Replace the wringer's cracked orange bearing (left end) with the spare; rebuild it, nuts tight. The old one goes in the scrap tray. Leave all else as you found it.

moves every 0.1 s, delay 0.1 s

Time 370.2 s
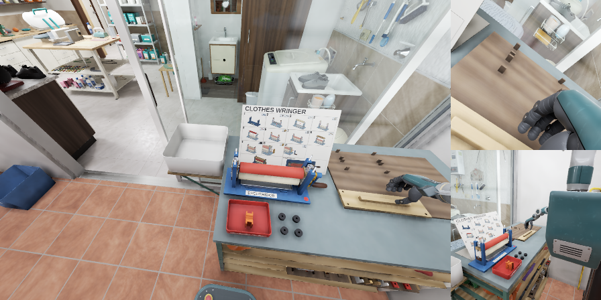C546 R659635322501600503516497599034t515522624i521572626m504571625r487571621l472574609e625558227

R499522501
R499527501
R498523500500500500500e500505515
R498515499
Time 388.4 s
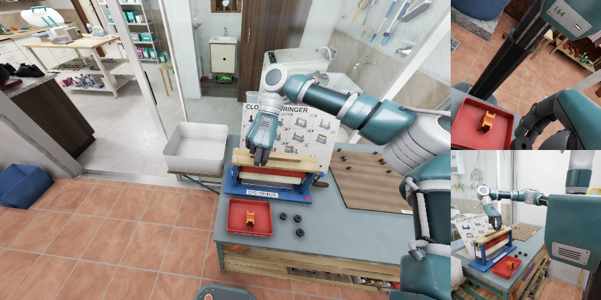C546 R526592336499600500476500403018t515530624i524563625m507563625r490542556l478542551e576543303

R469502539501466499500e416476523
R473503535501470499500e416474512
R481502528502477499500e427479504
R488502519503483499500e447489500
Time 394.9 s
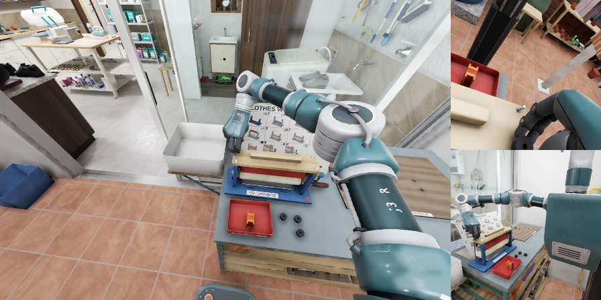C546 R513604357501600501438501421017t513531624i524563625m506564625r490543556l478542551e564549308

R499498499500557501500e556494479
R499498499500556501500
R499498499500556501500e544481474
R499497500501554501500
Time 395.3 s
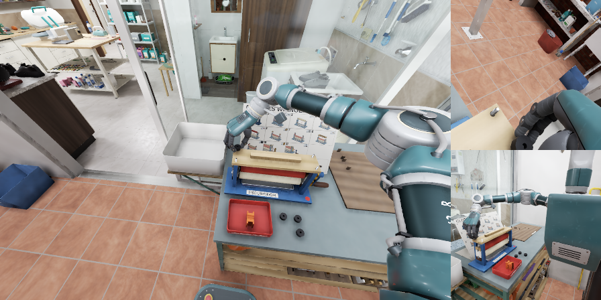C546 R513604356501600500401501490018t514531624i524563625m506564625r490543556l478542551e584544299

R499498499501552501500e522465478
R499498499501546501500
R499498499501540501500
R498498499500536500500t503511497i499492498e474442493
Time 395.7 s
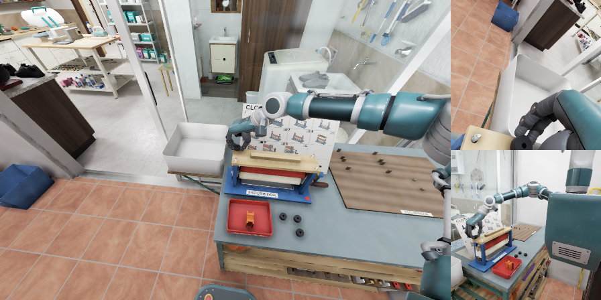C546 R513604357500600501415500553017t514531624i524563625m506563625r490543556l478542551e589528292

R498499499500531500500
R498499499500526500500
R499499499500522500500e456460495
R499499498499520500500e469477497
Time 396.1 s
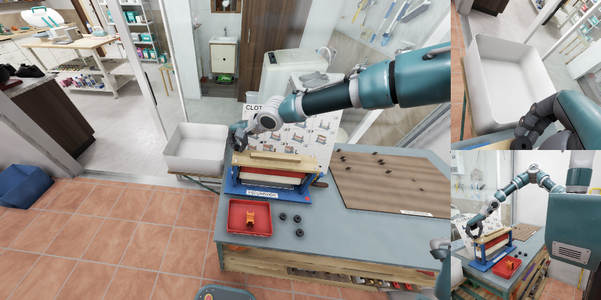C546 R513604357500600501442499581017t515530624i524562625m506562624r490543556l478542551e571506289

R499499498499520500500e485491499
R499500498500523500500e499502503
R499500498500534500500e510517509
R499500499500546500500e512529516
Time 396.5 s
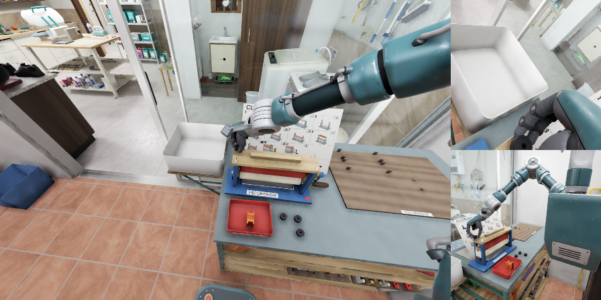C546 R513604357500600501473499596017t515530624i524563625m506563624r490543556l478542551e570505290

R499500499500554500500e505538523
R499499499500556500500e489534525
R499499499499556500500e480536527
R499500499499556500500t501513496i498493497m501496499e473534525
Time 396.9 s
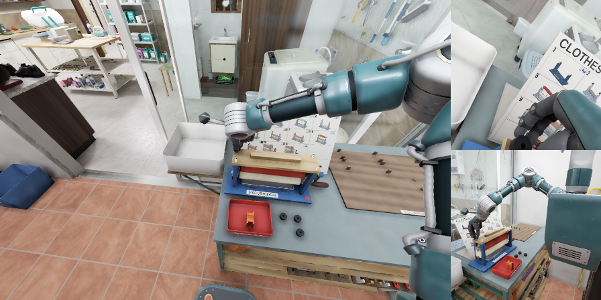C546 R513604357500600501548499588017t515530624i524562625m506562624r490543556l478542551e567519299

R499500499499557500500
R499500499499557500500
R499500499499557500500
R500500499499556500500e464520512
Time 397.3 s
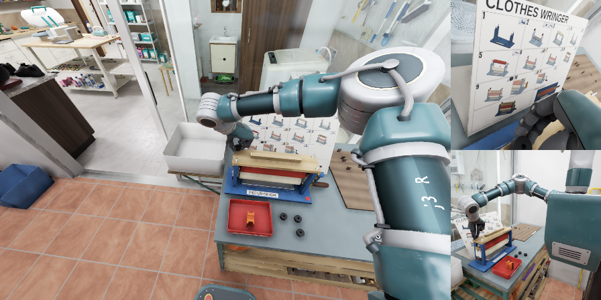C546 R513604357500600501597500526017t514530624i524562625m507562625r490543556l478542551e554529307

R499500499499556500500e471526510
R499500499499554501500e481540511
R500500498499542501500t504513496
R501500498500527500500
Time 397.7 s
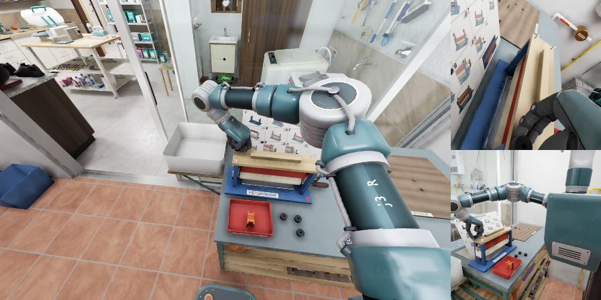C546 R513604357500600501589500455017t514530624i524562624m507562625r490543556l478542551e546541310

R500500498500518500500e490499500
R499501498499516500500e482485497
R500501498500516500500e474473495
R500501498500516500500e472475493
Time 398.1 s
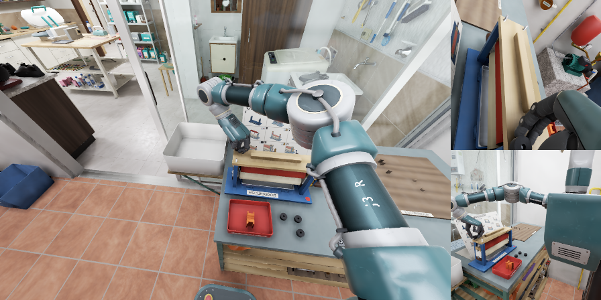C546 R513604356501600500575500434017t516529624i524562624m507562624r490543556l478542551e539536309

R500500499500515500500e473483493
R500500499500510501500
Re492498498
R501500499
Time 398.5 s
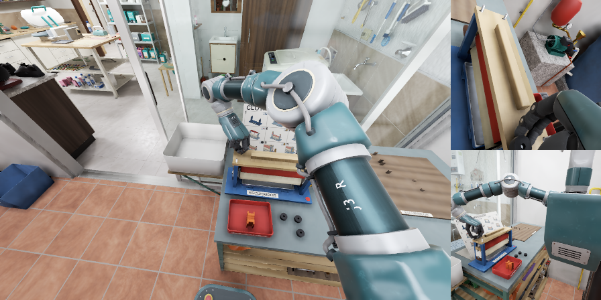C546 R513604356500600500565501424017t516530624i524562624m507562624r490543556l478542551e532531307

hold
R500500499501499499500t501511497i499495499m500497499
R500500499501494499500t500504499i499498500m500499500
R500500499500488500500t500499500i500501500m500501500e506502501
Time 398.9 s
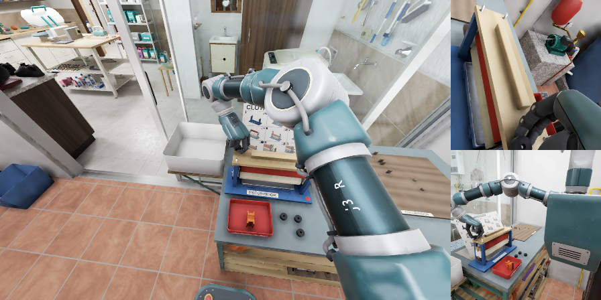C546 R513604357501600501567500426018t516529624i524563625m506562624r490543556l478542551e532530307

R501500499500478500500t500499500e513501502
R501501499500469500500t500498500i500502500m500502500e519501502
R500500498500458500500t500498500i500503500m500502500e527500501
R499499498500450500500i500502500m500502500e536503501
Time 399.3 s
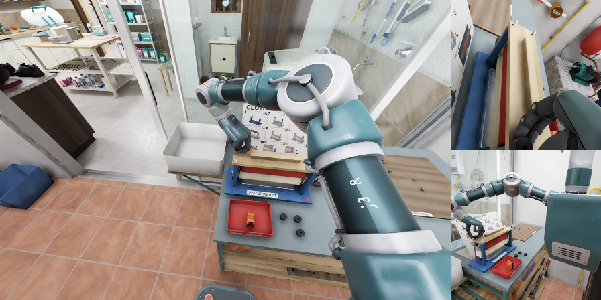C546 R514604357500600500592500460023t517526624i524565625m506564625r490543556l478542551e540530307

R499498498501446500500t499499500
R499499499502445500500m500502500r500500501l500500501
R499499499501445500500i500501500m500503500r500499504l500499504
R499499499501445500500i500502500r500497505l501497504e542497491
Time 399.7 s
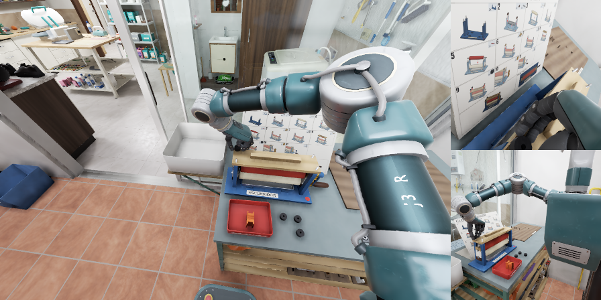C546 R513604357500600501593500537026t516526624i524566625m506567625r490542557l478541552e554526305

R500498499501446500500r500498506l500499504
R500499499501446500500r500499503
R499499499501445500500t499499500i500501500r500500502l500500502e545499483
R499500499501445500500r500500502
